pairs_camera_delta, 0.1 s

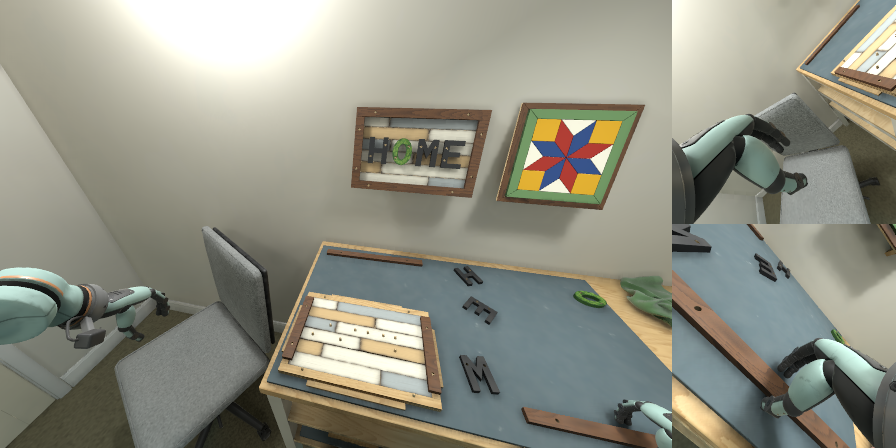R 587 415 450, 0 85 53, 20 -52 83, 39, tips 13 13 105, 17 64 106, 4 64 105. L -370 198 457, -1 84 54, -17 53 -83, 41, tips 13 -12 105, 18 -66 105, 3 -66 106. Base. Head 0 27. Camera 621, 0 -84 -54

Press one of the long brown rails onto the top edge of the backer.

R: position x=+0 y=+4 z=+2 rotation rx=+0.0 ry=+0.1 rz=-0.1 grip=-8 thumb thumb_x=+0 thumb_y=+5 thumb_z=+0 index index_x=+0 index_y=-5 index_z=+0 middle middle_x=+0 middle_y=-5 middle_z=+0 | L: position x=+0 y=+0 z=+0 grip=+1 index index_x=+0 index_y=+0 index_z=+0 | base forward=+0 left=+0 turn_left=+0.0 | head pan=+0.1 tilt=+0.1
